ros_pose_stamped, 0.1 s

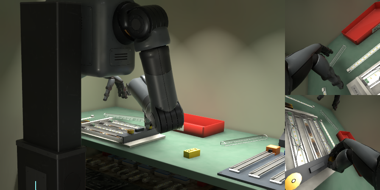R 430 60 921, 0 0 -100, 81 58 0, 17, tips 17 32 122, 25 64 124, 6 67 124, -13 40 65. L 540 362 986, 1 -1 -100, -100 10 -1, 96, tips 17 13 122, 29 -106 123, 6 -107 125, -18 -107 121. Base. Camera -890 -1034 1331, 75 64 -16, 65 -76 2
right_pose: {position: {x: 0.4298, y: 0.0599, z: 0.9206}, orientation: {x: -0.457, y: -0.890, z: 0.000, w: 0.000}}
right_gripper: {position: 0.0172}
right_thumb: {thumb_x: 0.0174, thumb_y: 0.0316, thumb_z: 0.1224}
right_index: {index_x: 0.0251, index_y: 0.0642, index_z: 0.1240}
right_middle: {middle_x: 0.0056, middle_y: 0.0665, middle_z: 0.1241}
right_ring: {ring_x: -0.0131, ring_y: 0.0403, ring_z: 0.0650}
left_pose: {position: {x: 0.5401, y: 0.3623, z: 0.9860}, orientation: {x: 0.671, y: -0.741, z: 0.005, w: 0.000}}
left_gripper: {position: 0.0960}
left_thumb: {thumb_x: 0.0169, thumb_y: 0.0127, thumb_z: 0.1220}
left_index: {index_x: 0.0291, index_y: -0.1060, index_z: 0.1235}
left_middle: {middle_x: 0.0056, middle_y: -0.1071, middle_z: 0.1245}
left_ring: {ring_x: -0.0180, ring_y: -0.1070, ring_z: 0.1210}
base: {forward: 0.0000, left: 0.0000, turn_left: 0.000}

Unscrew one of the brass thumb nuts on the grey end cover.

right_pose: {position: {x: 0.4299, y: 0.0597, z: 0.9211}, orientation: {x: -0.453, y: -0.892, z: 0.000, w: 0.000}}
right_gripper: {position: 0.0012}
right_thumb: {thumb_x: 0.0214, thumb_y: 0.0635, thumb_z: 0.1074}
right_index: {index_x: 0.0241, index_y: 0.0470, index_z: 0.1170}
right_middle: {middle_x: 0.0056, middle_y: 0.0481, middle_z: 0.1151}
right_ring: {ring_x: -0.0131, ring_y: 0.0403, ring_z: 0.0621}
left_pose: {position: {x: 0.5398, y: 0.3624, z: 0.9860}, orientation: {x: 0.671, y: -0.741, z: 0.005, w: 0.000}}
left_thumb: {thumb_x: 0.0168, thumb_y: 0.0126, thumb_z: 0.1220}
left_middle: {middle_x: 0.0056, middle_y: -0.1069, middle_z: 0.1246}
